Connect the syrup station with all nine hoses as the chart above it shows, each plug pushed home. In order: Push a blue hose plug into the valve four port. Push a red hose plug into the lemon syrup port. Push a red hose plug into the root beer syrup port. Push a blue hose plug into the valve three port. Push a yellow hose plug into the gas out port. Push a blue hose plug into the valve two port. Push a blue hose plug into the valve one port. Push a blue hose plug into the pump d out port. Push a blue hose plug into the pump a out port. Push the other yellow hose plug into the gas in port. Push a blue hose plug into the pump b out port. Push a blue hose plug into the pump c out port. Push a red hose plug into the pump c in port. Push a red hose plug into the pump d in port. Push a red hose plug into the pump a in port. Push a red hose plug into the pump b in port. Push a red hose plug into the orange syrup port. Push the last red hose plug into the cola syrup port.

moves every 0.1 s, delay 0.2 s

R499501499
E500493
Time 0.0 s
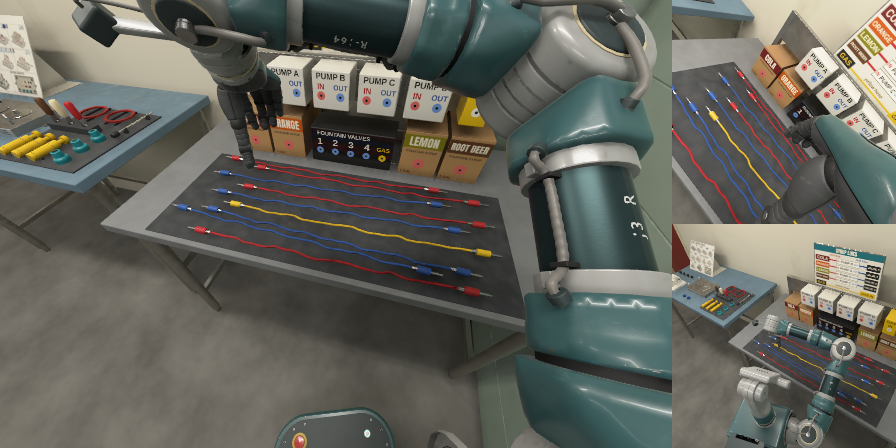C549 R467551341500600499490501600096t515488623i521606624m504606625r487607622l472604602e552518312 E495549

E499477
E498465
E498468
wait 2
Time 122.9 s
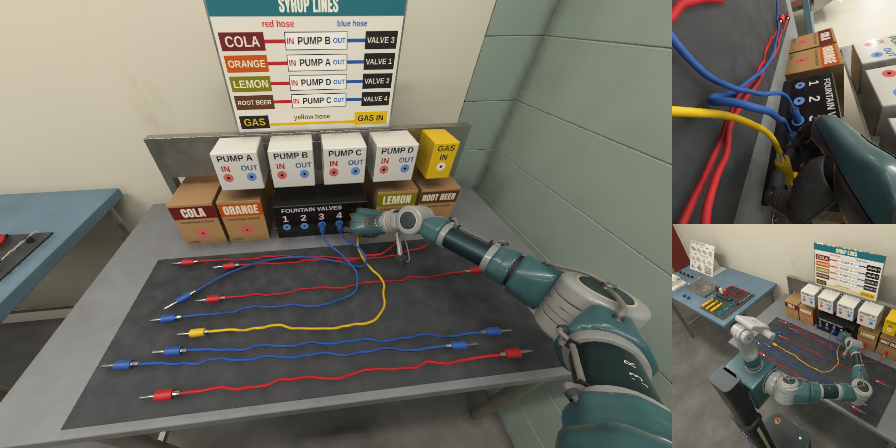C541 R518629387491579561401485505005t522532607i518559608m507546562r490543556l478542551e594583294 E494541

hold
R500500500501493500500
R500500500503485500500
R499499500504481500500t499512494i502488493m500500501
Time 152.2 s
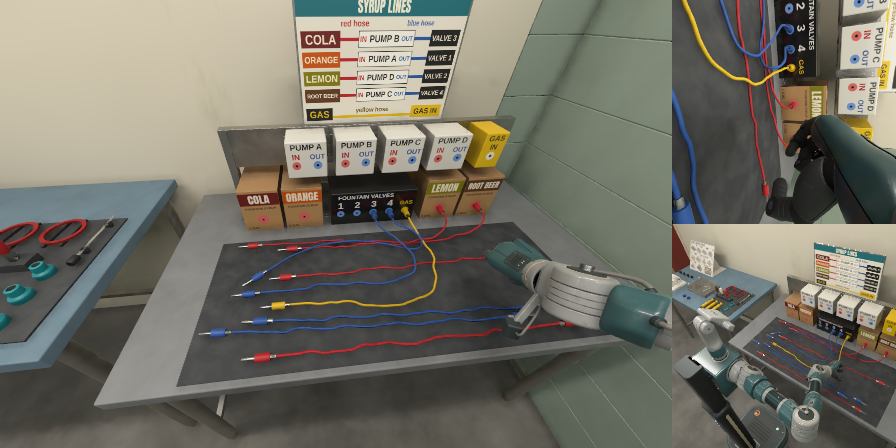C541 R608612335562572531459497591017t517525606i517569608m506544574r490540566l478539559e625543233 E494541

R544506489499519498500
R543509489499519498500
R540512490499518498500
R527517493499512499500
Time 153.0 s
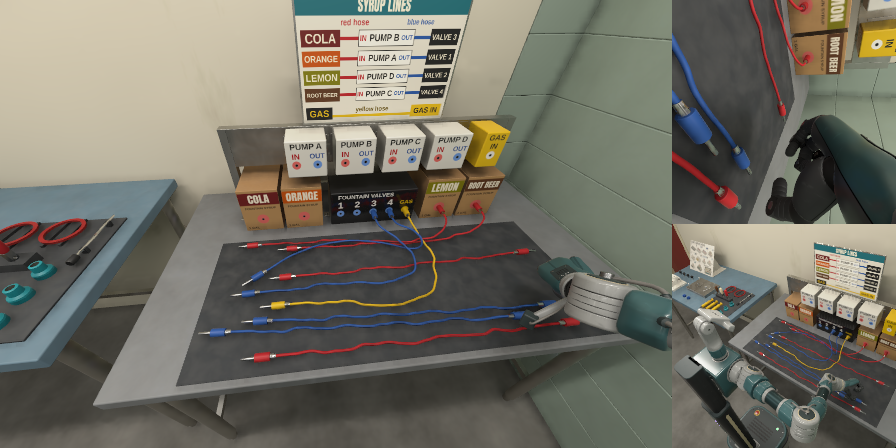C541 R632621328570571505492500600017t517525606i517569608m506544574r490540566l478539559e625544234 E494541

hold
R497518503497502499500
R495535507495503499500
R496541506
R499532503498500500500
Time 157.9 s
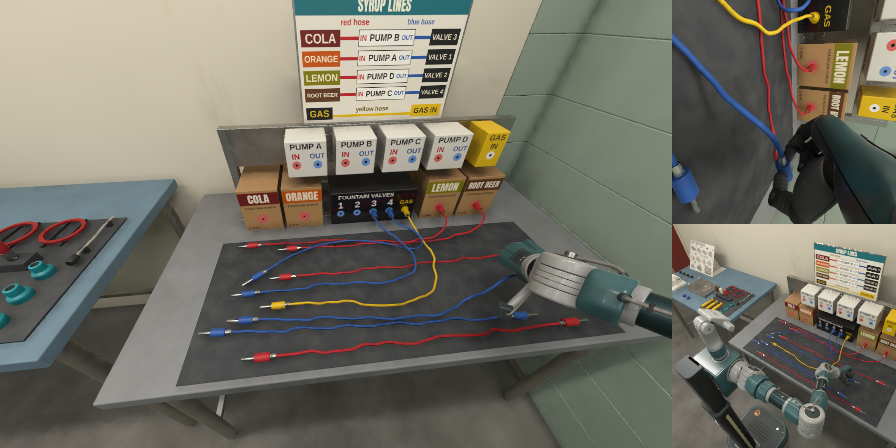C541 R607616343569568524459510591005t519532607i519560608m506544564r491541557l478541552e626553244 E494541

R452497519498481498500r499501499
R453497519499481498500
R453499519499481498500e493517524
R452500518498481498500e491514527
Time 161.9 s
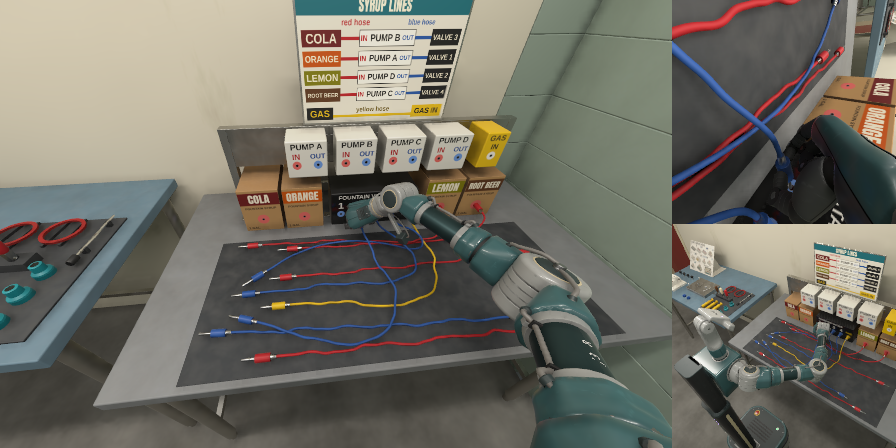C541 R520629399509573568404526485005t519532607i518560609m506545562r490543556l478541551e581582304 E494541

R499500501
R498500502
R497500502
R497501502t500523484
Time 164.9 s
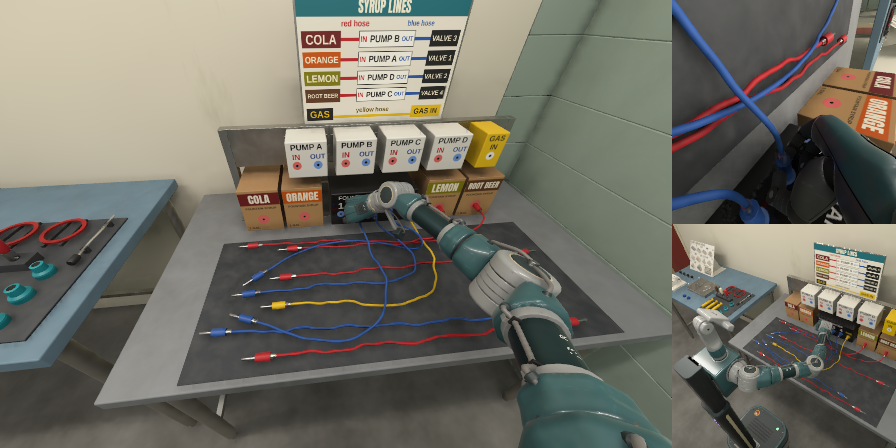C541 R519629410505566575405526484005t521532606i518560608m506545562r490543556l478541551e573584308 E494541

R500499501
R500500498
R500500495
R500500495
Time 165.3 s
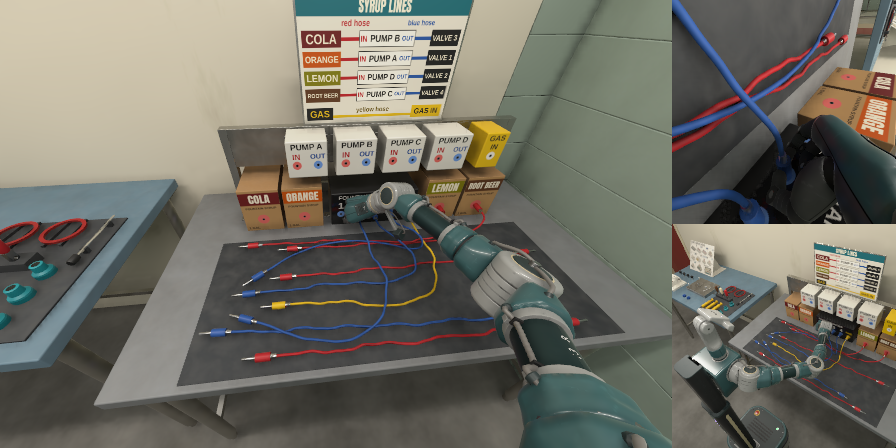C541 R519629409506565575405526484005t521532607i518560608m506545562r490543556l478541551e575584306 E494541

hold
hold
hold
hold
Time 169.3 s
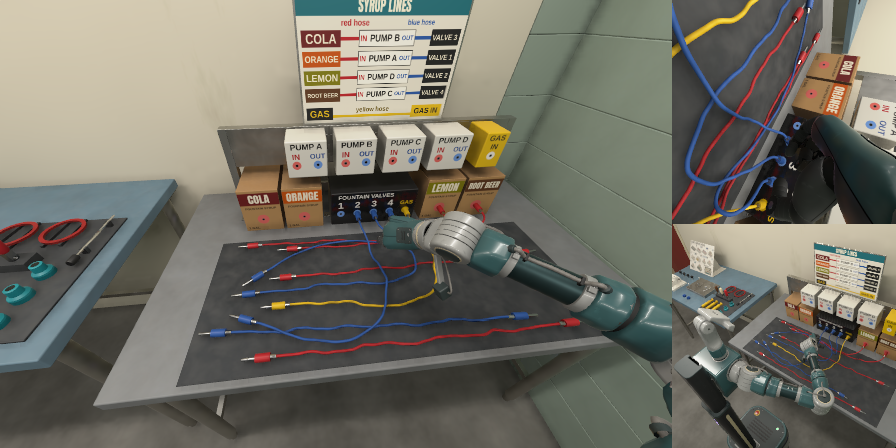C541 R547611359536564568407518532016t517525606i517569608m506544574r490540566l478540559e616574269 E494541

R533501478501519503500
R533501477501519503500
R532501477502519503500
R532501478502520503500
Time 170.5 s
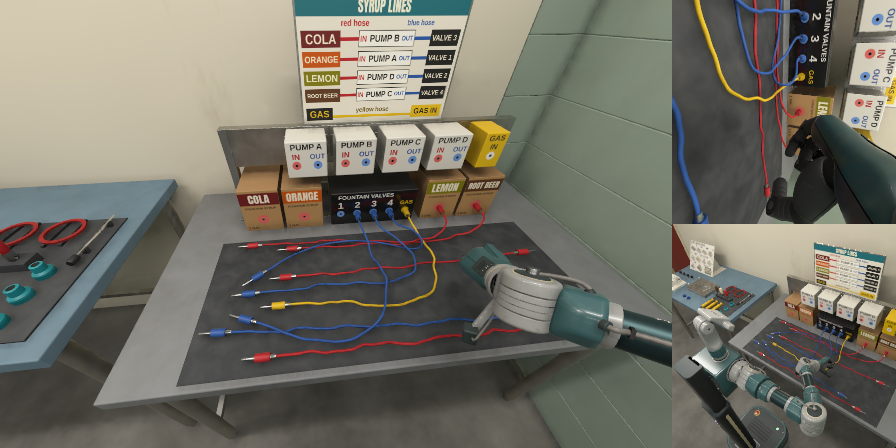C541 R591612330569568526462504592016t517525606i517569608m506544574r490540566l478540559e626552243 E494541

R534508478501519503500e500486485
R531512480501518503500
R520518487501512502500
R509520494500506500500
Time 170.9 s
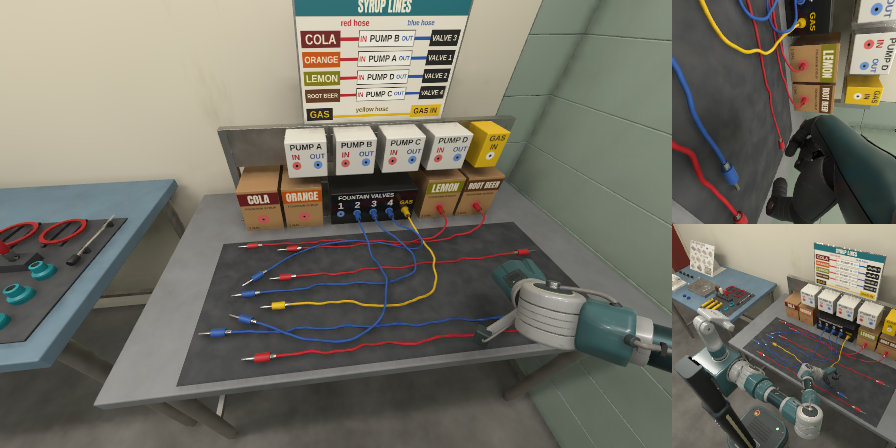C541 R605616321570571508488500599016t517525606i517569608m506544574r490540566l478540559e626546238 E494541

R501514498
hold
hold
hold
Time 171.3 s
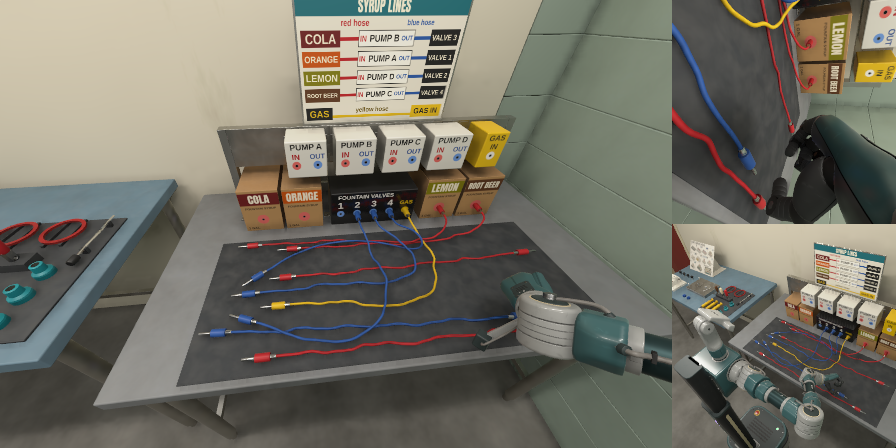C541 R608621319571571505493500600016t517525606i517569608m506544574r490540566l478540559e626547239 E494541

R499500500
R501504501
R508519506497501500500
R513533510494501500500
R511538509495501500500
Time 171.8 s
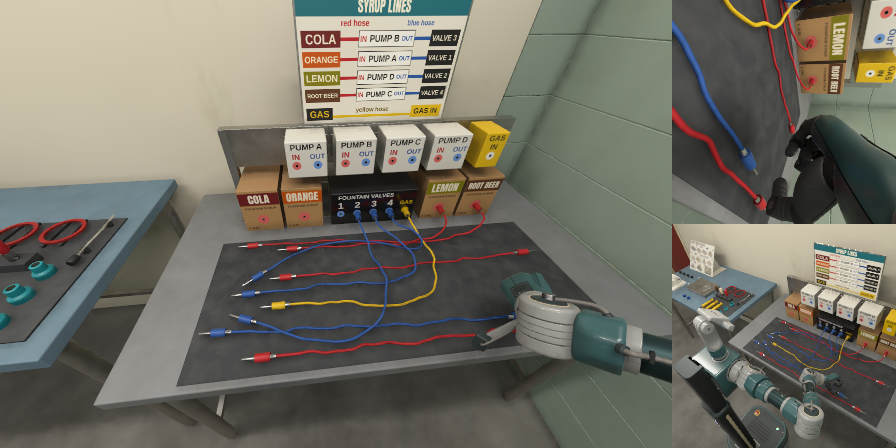C541 R609624321571571503494502600016t517525606i517569608m506544574r490540566l478540559e626549240 E494541

R505533505498500500500
R501519501
R499506500
R499500499500500500500
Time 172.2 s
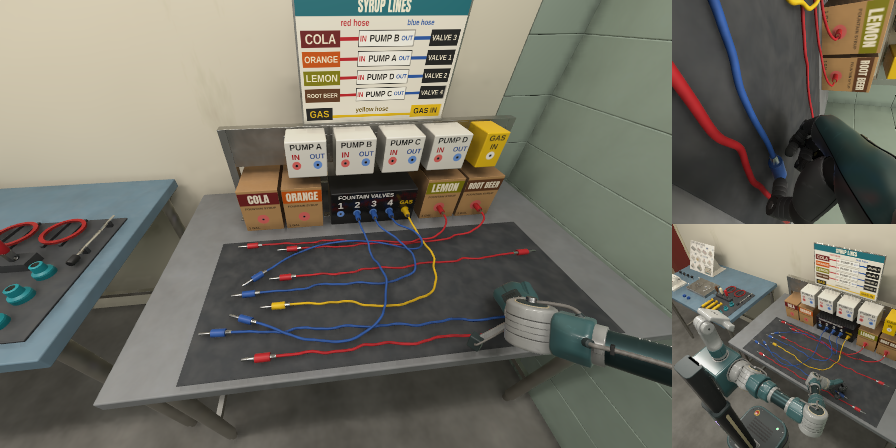C541 R613637323571571499494507600016t517525606i517569608m506544574r490540566l478540559e625556245 E494541

R499500499
hold
R499501500
R499502500
R499503500
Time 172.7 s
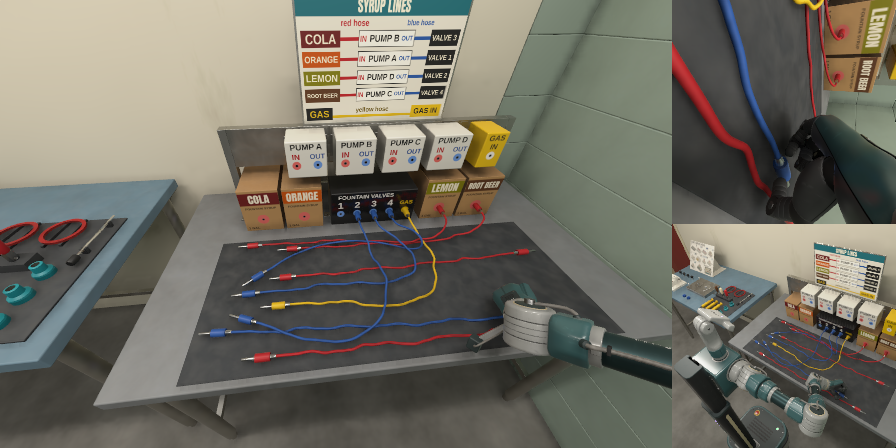C541 R613637323570571499494507600016t517525606i517569608m506544574r490540566l478540559e625556245 E494541

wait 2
Ri500499499
Rt500505500i500495500
hold
Ri500495500
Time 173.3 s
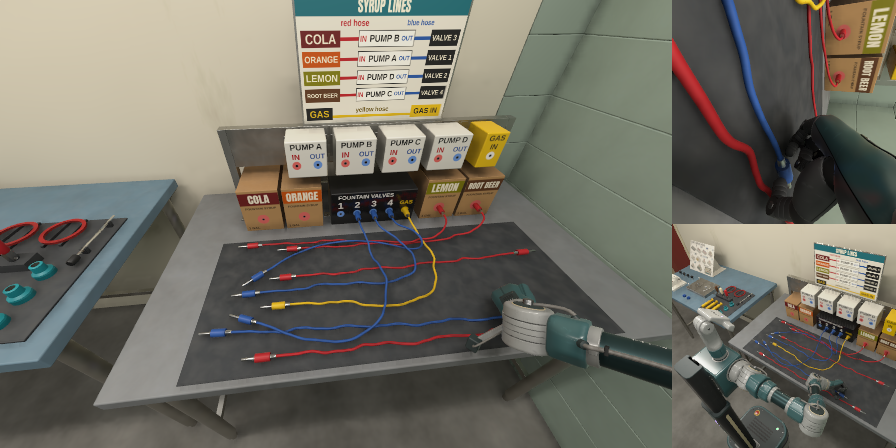C541 R612638323570571499494507600016t517525606i517569608m506544574r490540566l478540559e625557245 E494541

Ri501495500
Rt500497500i501495500
Rt500496500i501495500
Ri500495500
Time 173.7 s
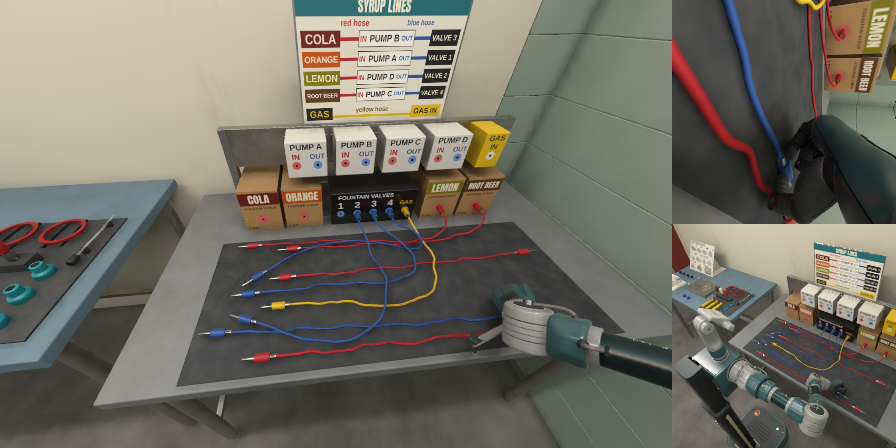C541 R612638323570571499494507600008t517530606i518562608m506544574r490540566l478540559e625557245 E494541

Ri500495500
Ri500495500
Ri500499499
Rt501511496i502491494m500500498r500501498l501500499
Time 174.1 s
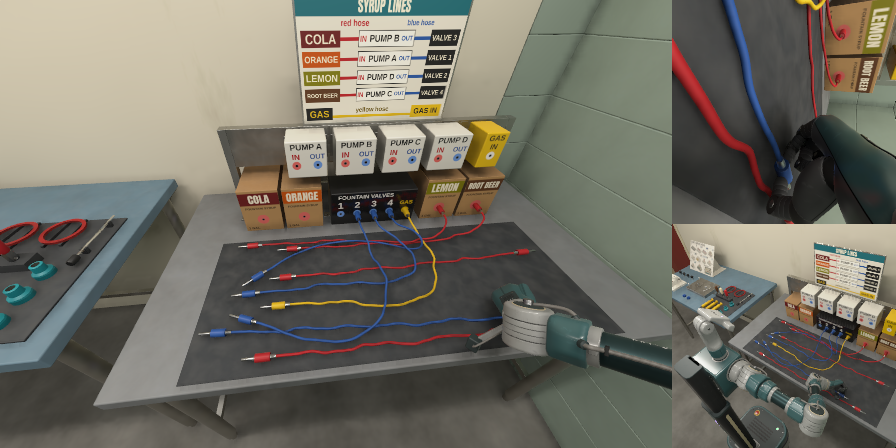C541 R612638323570571499494507600009t517526606i518557608m506544574r490540566l478540559e625557245 E494541

Rt502520492i504484488m500500497r500500497l501500497
Rt503525488i505480484m500500497
Ri505478483m500500497r500500497
R500496500t503524485i506476482m500500497r500500497l500500498
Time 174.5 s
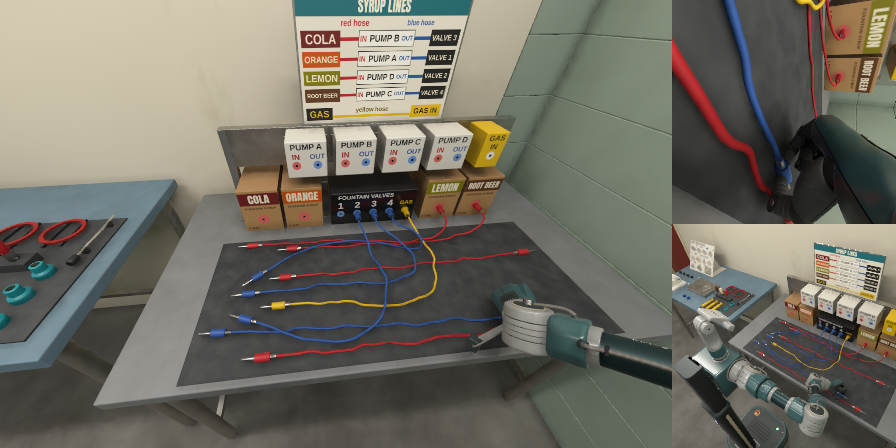C541 R612638323570571499494507600007t517529607i518557608m506544572r490540564l479540557e626557246 E494541

R500487500t502524485m500500497l500500498
R497473501500499499500t501523484i506475481m500500497r500500497l500501498
R493461502500498499500
R482462507499493499500i506475480m500500497r500501497l500501498
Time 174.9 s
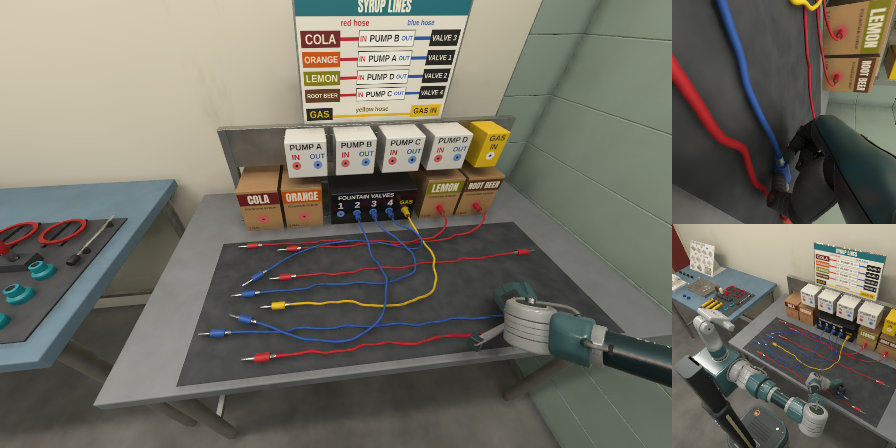C541 R612634323570571499494507600005t520530608i518557609m507544568r490540561l479540555e626554244 E494541

R467472514499486499500
R457483520498482498500m500500497r500501498l500501498
R454488522498481498500
R454491521498481498500
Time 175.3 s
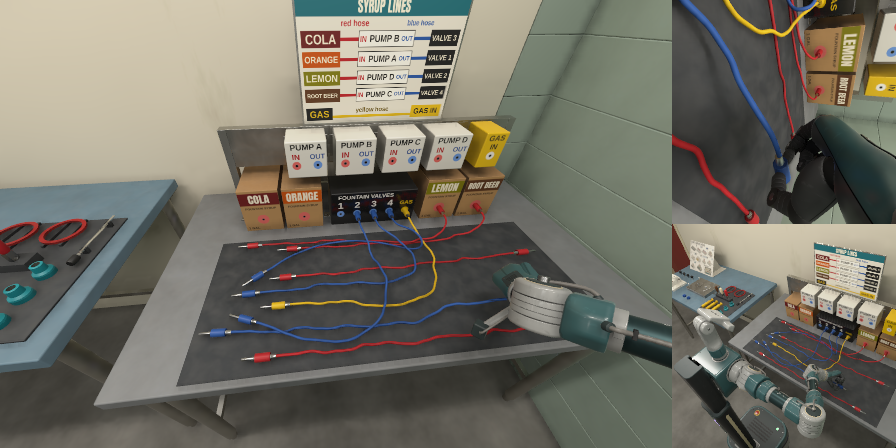C541 R603620328571570509480508598005t520531609i518558610m507544565r490541558l478541553e626554244 E494541

R455493521499481498500m500501499r500501499l500500499
R455495521499481498500
R455496521498481498500
R455497521498481498500t499522483i506475481r499501499
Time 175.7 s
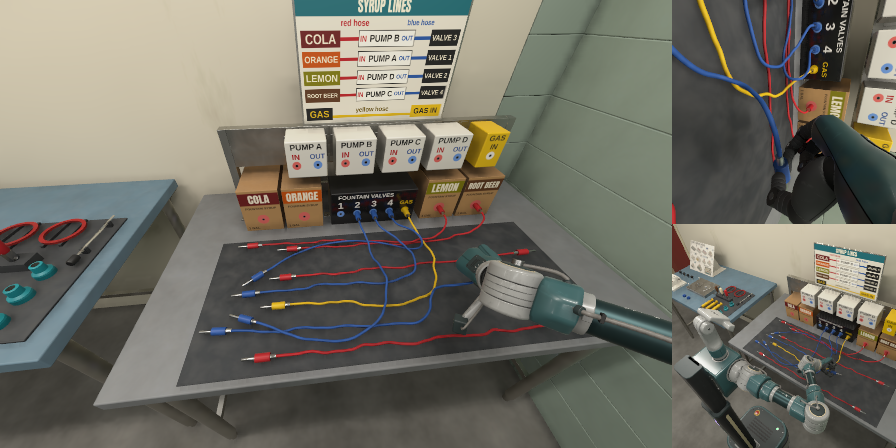C541 R582616339568568528452512587005t520531609i518558610m507545563r490542557l478542551e624564253 E494541

R456498521498481498500e489517526
R456499521499481498500
R456499521499481498500
R456501520498481499500
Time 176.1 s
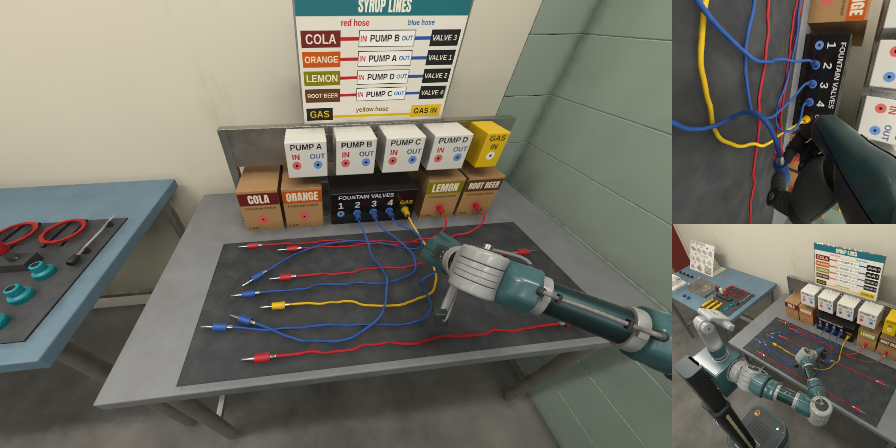C541 R563615349560567544430516570005t520531609i518558610m507545563r490542556l478542551e618573265 E494541

R457500521498481499500
R456499521499481498500
R456499522499481498500
R456499521499481498500
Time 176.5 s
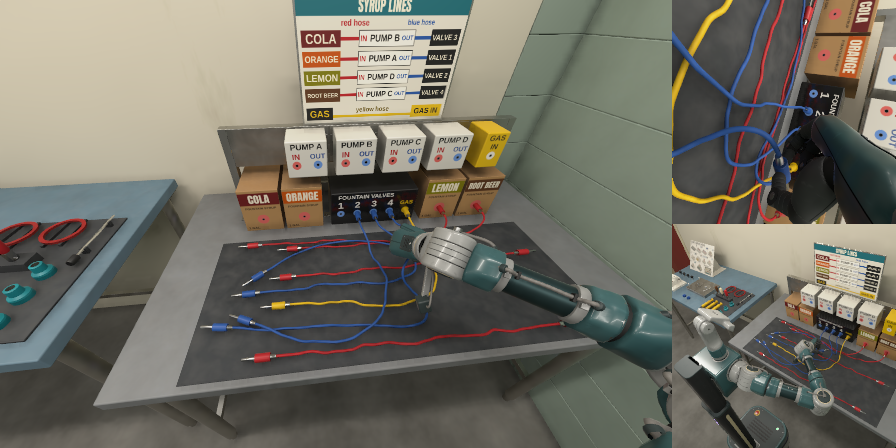C541 R547615357549568555416520550005t520531609i518558610m507545563r490542556l478542551e611579277 E494541

R457498521498481499500
R457498521498481499500
R457497522499481499500t498522483i506475480
R456497523499481498500
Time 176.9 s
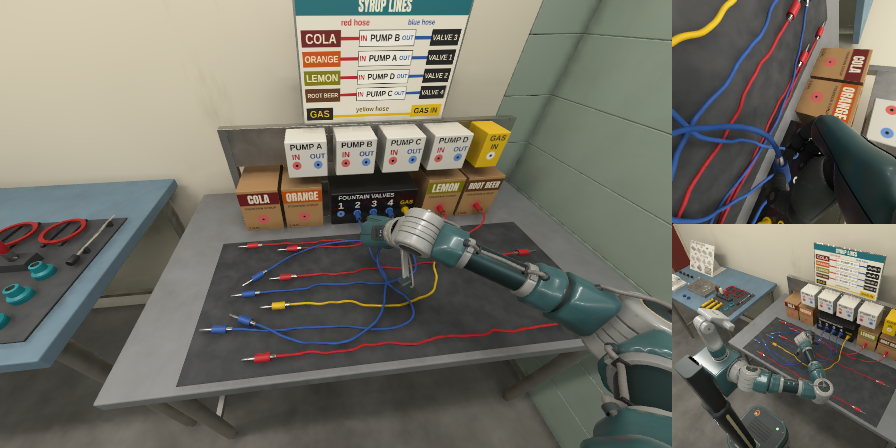C541 R528614367534568565406523525005t520531609i518558610m507545563r490542556l478542551e600581289 E494541

R457497525499481498500
R463499528499484499500
R471500532499488499500
R482501531499493499500
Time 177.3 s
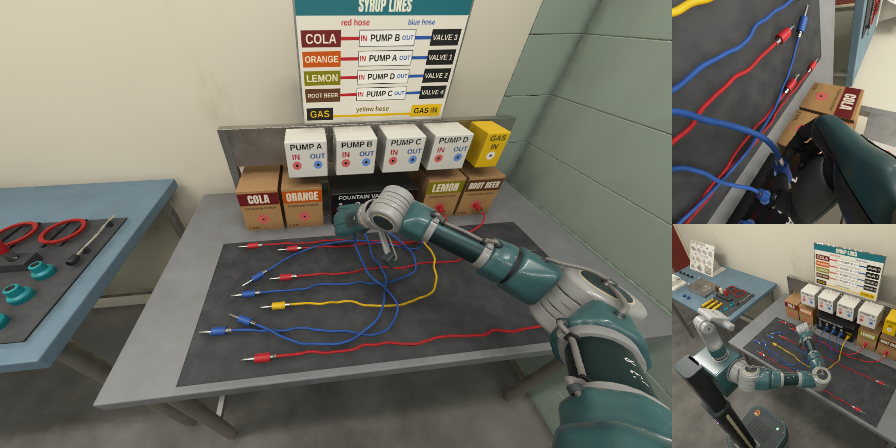C541 R508613380515569571403526496005t516532608i518559611m507545563r490542556l478542551e587581300 E494541

R491502526
R497502515
R499500505
R499500500
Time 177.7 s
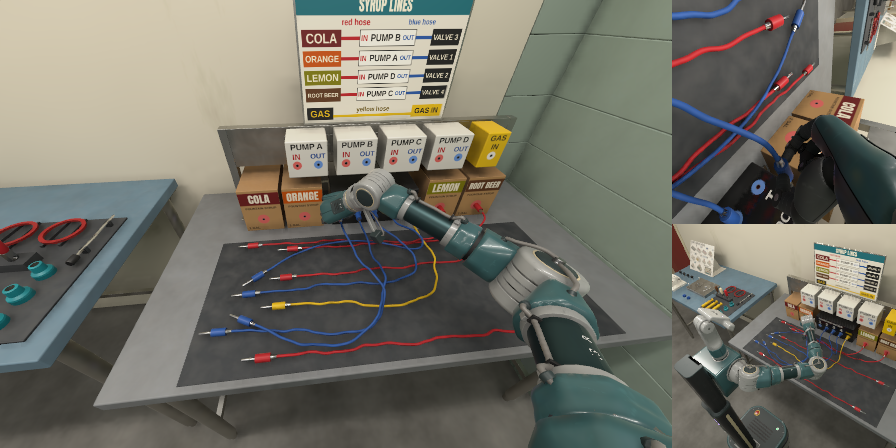C541 R503614390511570571404526489005t515532608i518559611m507545563r490542556l478542551e578580306 E494541

hold
hold
hold
hold
hold
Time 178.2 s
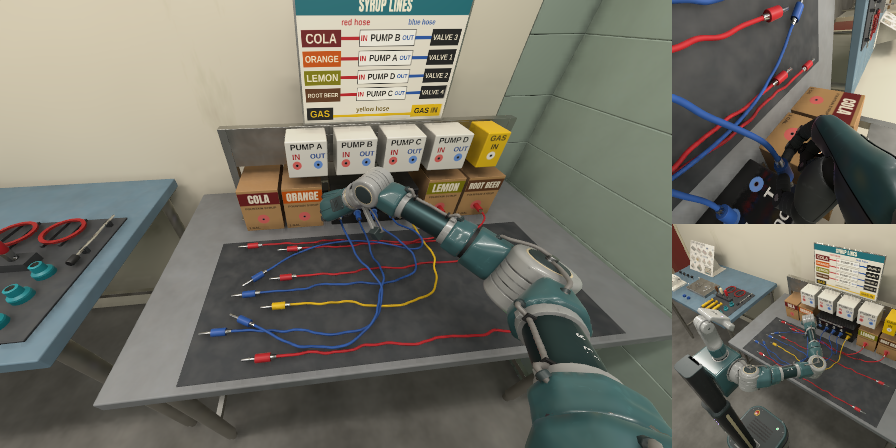C541 R503614391511570571404526490005t514532608i518559611m507545563r490542556l478542551e578580306 E494541

R499501498
Rt504520484i506474478
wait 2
R503512501499501500500e500500500
R507524504498503500500
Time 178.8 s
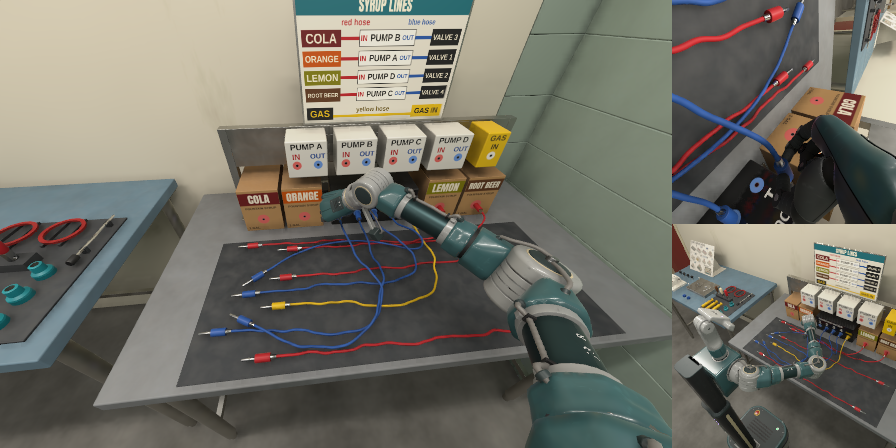C541 R503614391511570571404526490005t515532608i518559611m507545563r490542556l478542551e578580306 E494541

R509531505498503500500
R507529505498503500500
R504522509498502500500
R502513512
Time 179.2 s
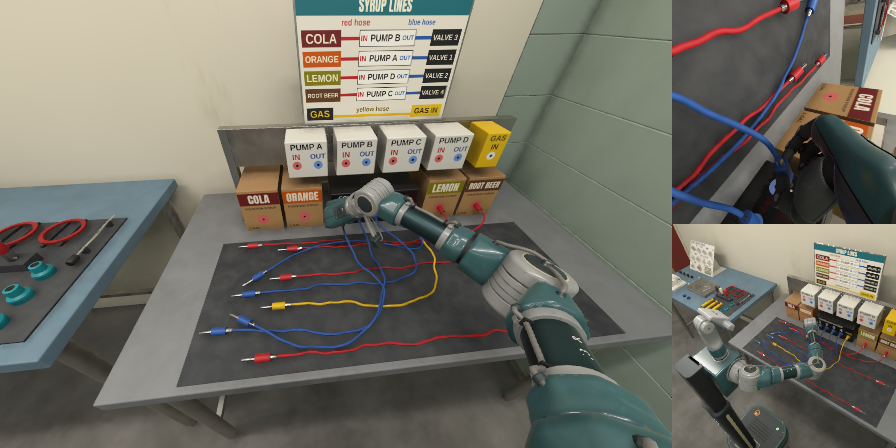C541 R506625393514572568404526493005t515532608i518559611m507545563r490542556l478542551e577583305 E494541

R500505509
hold
hold
R500500499500501499500t505521484
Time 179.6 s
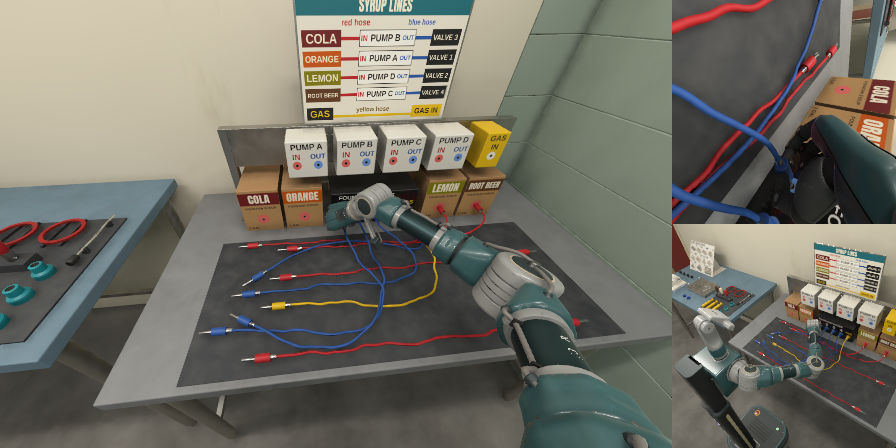C541 R507629397514573567404526493005t515532608i518559611m507545563r490542556l478542551e574584306 E494541

hold
R499500499500500500500
hold
hold
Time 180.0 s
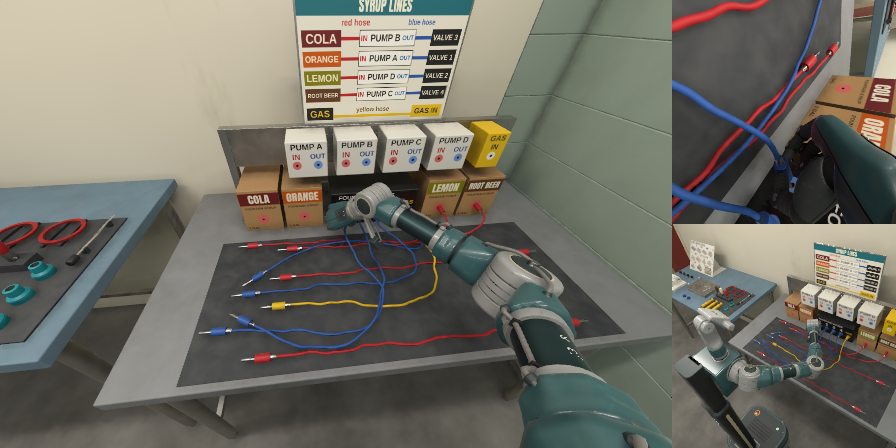C541 R507629397515573567404526493005t517532608i518559611m507545563r490542556l478542551e574584306 E494541

hold
hold
hold
hold
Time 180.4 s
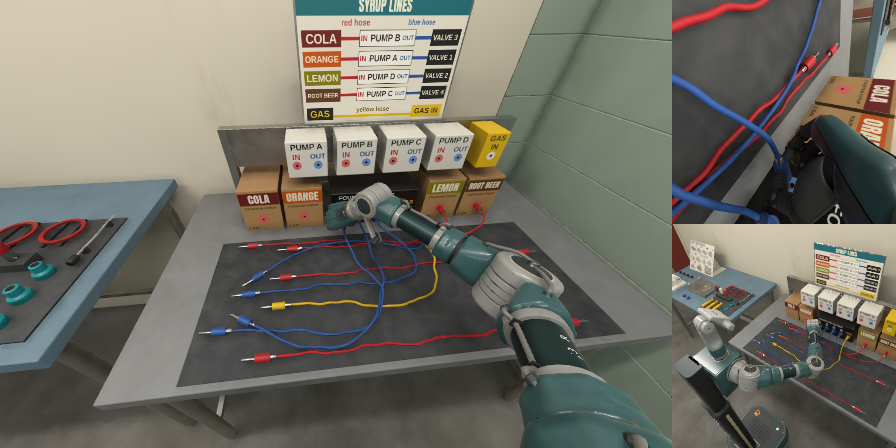C541 R507629397515573567404526493005t518532608i518559611m507545563r490542556l478542551e574584306 E494541

hold
hold
hold
hold
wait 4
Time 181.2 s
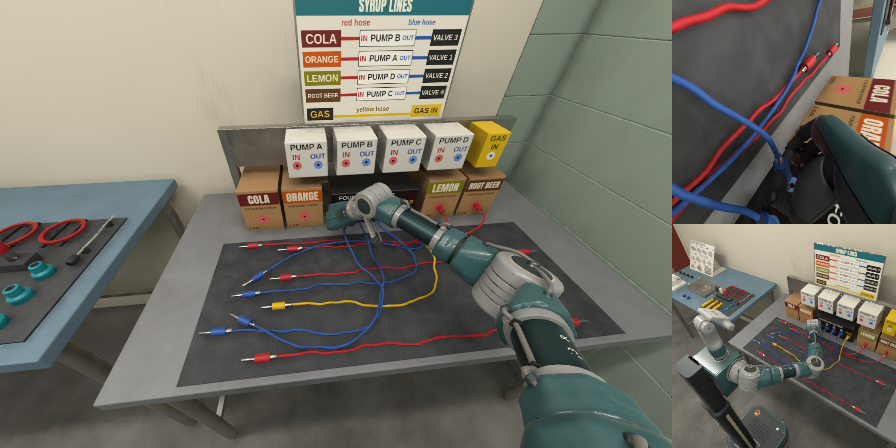C541 R507629397515573567404526493005t518531609i518558610m507545563r490542556l478542551e574584306 E494541

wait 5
R498500500502498500500
R498499501504496500500
R498500501
R499500500
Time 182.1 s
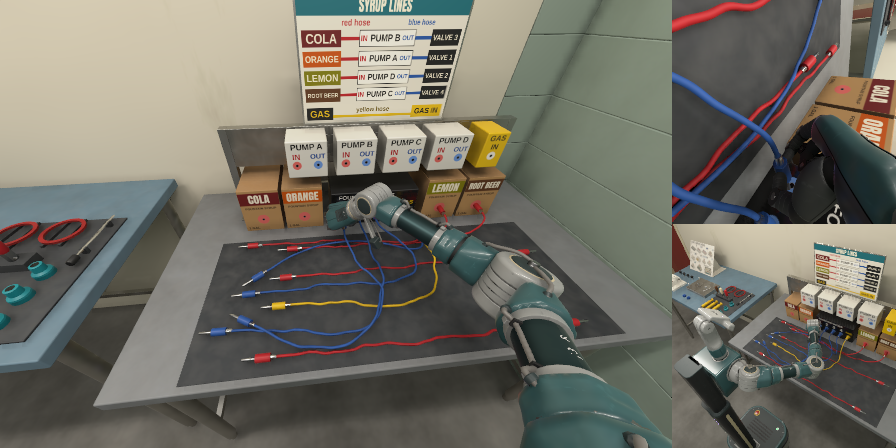C541 R506629397514571569404526492005t518531609i518558610m507545563r490542556l478542551e575585306 E494541

hold
Rt500521483
hold
hold
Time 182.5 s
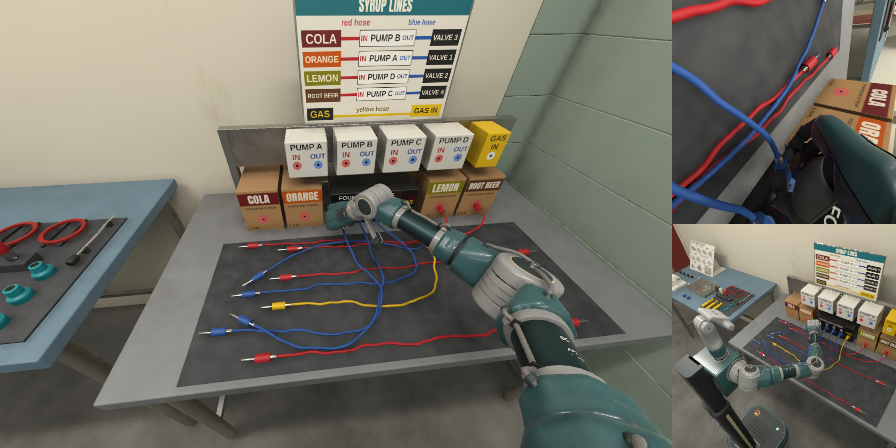C541 R506628397513570570404526491005t518531609i518558610m507545563r490542556l478542551e575585306 E494541

R499501500501499500500
R498502501
R498502502
R498502503
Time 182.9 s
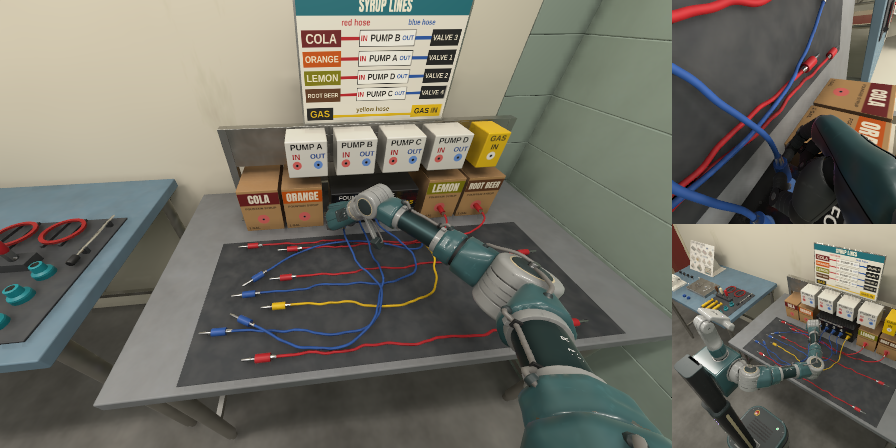C541 R506629398512570571404526490005t518532608i518559610m507545563r490542556l478542551e574585306 E494541

R498501503
R498501503
R499500503
R500499504
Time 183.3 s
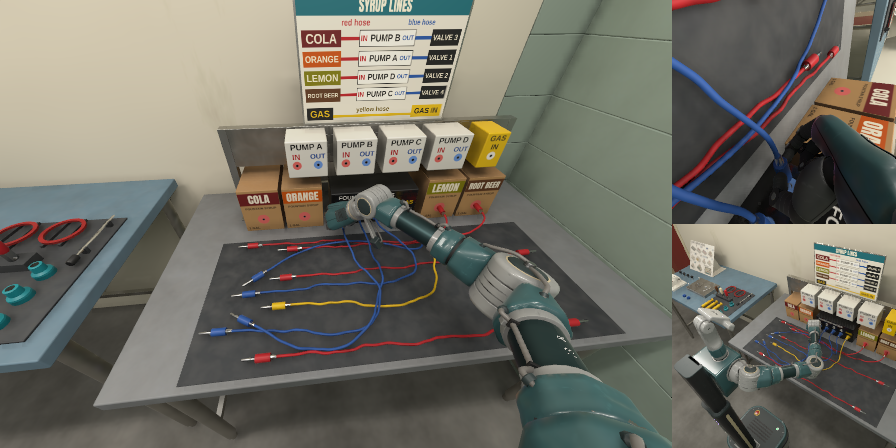C541 R505629399512570571404526490005t518532608i518559610m507545563r490542556l478542551e573585307 E494541

R499499504
R499499504
R499500499
R500500499
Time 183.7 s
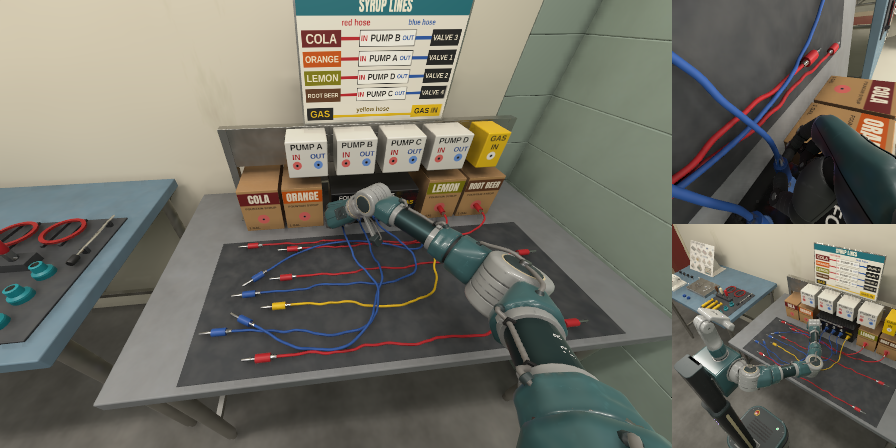C541 R505629401512570570404526490005t518532608i518559610m507545563r490542556l478542551e571585307 E494541

hold
R500500499
hold
hold
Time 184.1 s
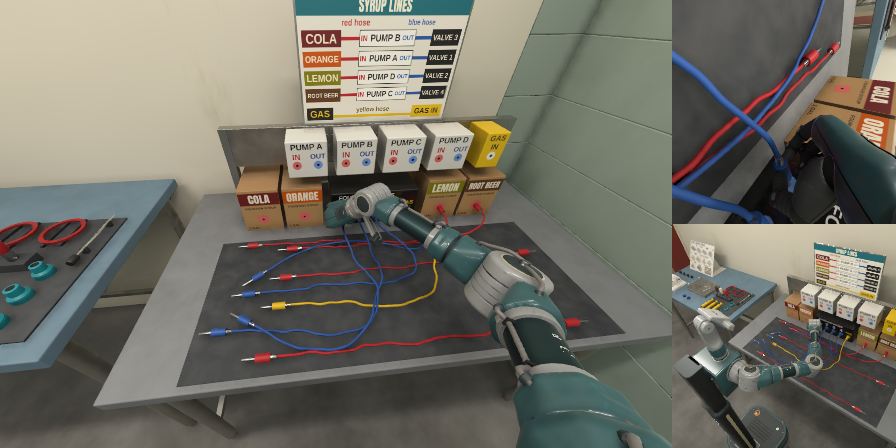C541 R505629401512570571404526490005t518532608i518559610m507545563r490542556l478542551e572585307 E494541

R500499500
R501498501
R500498504
R500498507
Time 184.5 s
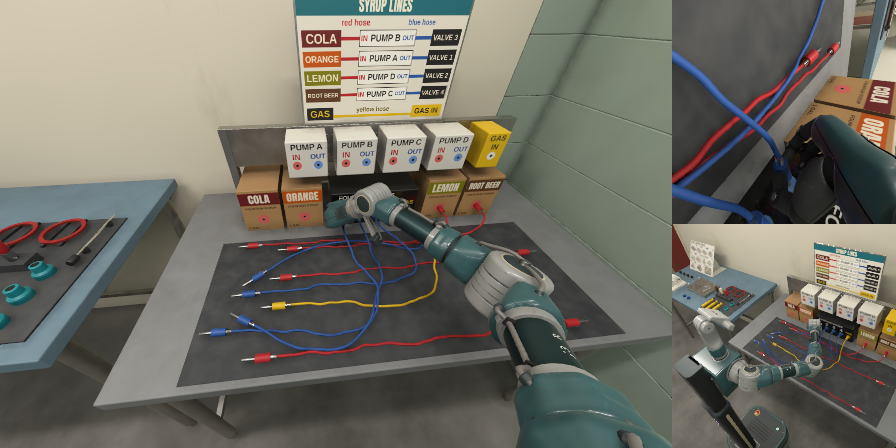C541 R506629401512570570404526490005t518532608i518559610m507545563r490542556l478542551e572585307 E494541

R500498510503500501500
R500498512506499501500
R500499511508498500500
R500498513508499500500
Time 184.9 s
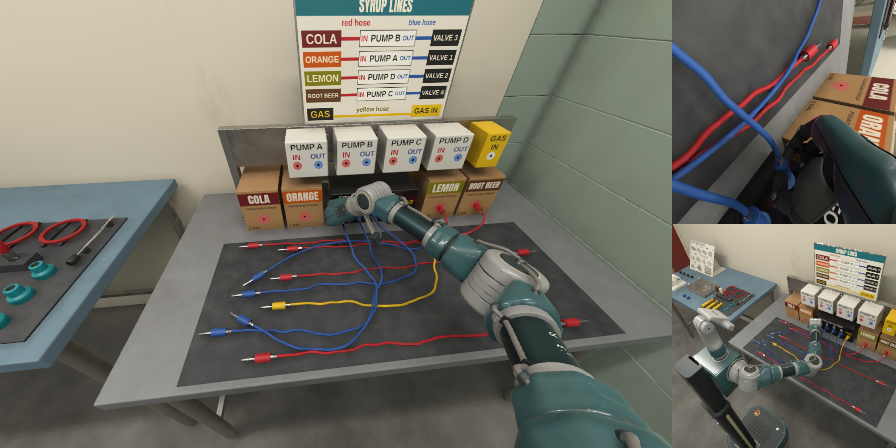C541 R505629404510568572404526490005t518532608i518559610m507545563r490542556l478542551e570585308 E494541

R500499515506499501500
R499500515504500501500t500521485i506473480
hold
R500499507
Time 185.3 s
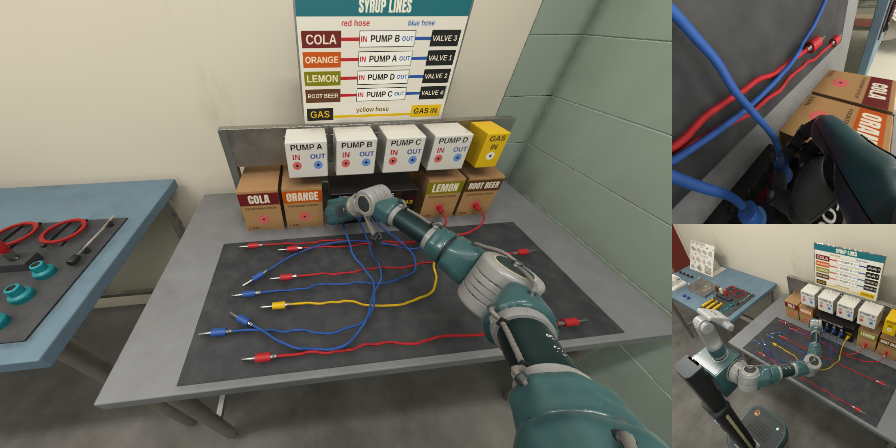C541 R505629408508563577404526489005t521532607i518560609m507545563r490542556l478542551e569586308 E494541

hold
hold
R500500500
R500501495
